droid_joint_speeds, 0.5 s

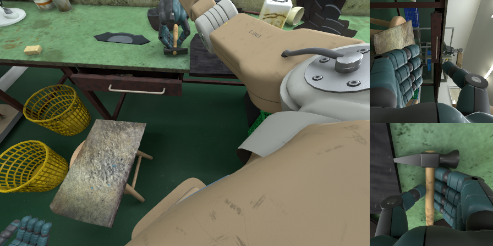R joints 68 40 38 -153 104 117, 701 -482 782, 3 -1 -100, 64 77 1, 16, tips 0 -25 179, 43 17 183, 14 17 183, -14 17 183, -43 17 183. L joints -1 38 54 145 -84 55, 424 382 590, 58 -81 4, -2 3 100, 49, tips 0 39 180, 43 -36 183, 14 -36 183, -14 -36 183, -43 -36 183. Torso joints 320. Camera 109 -44 1202, 40 -34 -85, -65 -76 0

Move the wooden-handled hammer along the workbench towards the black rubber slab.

[-0.02, -0.01, 0.00, 0.00, -0.03, 0.00, 1.00, 0.000, 0.000, 0.000, 0.000, 0.000, 0.000, 0.000, 0.000, 0.000, 0.000, 0.000, 0.000, 0.000, 0.000, 0.000, 0.00, 0.00, 0.00, 0.00, 0.00, 0.00, 0.69, 0.000, 0.000, 0.000, 0.000, 0.000, 0.000, 0.000, 0.000, 0.000, 0.000, 0.000, 0.000, 0.000, 0.000, 0.000, 0.000]
